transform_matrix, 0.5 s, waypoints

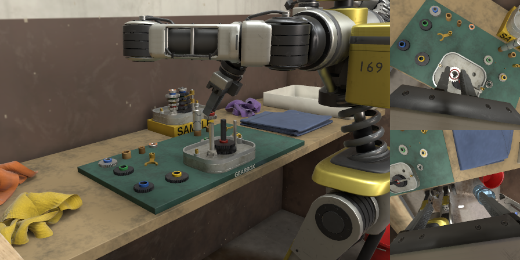R 280 -270 1139, 0 0 -100, 0 -100 0, 110. L 358 111 984, 48 14 -87, 29 -96 1, 24. Base. Camera -356 856 1228, 69 -66 -28, -70 -72 -3
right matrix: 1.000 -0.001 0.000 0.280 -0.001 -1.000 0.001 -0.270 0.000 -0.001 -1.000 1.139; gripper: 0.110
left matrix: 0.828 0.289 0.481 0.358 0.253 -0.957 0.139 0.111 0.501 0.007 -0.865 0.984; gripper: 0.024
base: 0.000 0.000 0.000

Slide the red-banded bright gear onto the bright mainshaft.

left matrix: 0.829 0.291 0.477 0.351 0.254 -0.957 0.143 0.114 0.498 0.002 -0.867 0.980; gripper: 0.000
